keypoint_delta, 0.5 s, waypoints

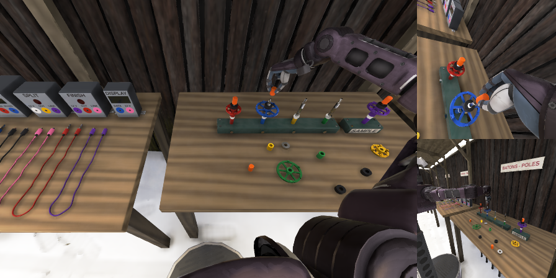R 224 350 491, 0 100 -1, -62 0 78, 10, tips 12 28 104, 20 49 106, 5 51 105, -9 35 47, -18 36 43. Base. Camera 557, 0 79 62, 100 0 0

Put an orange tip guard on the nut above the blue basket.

R502515500493500509506500495t502514496i498492497m500493497r500500500l500500500 B500500500
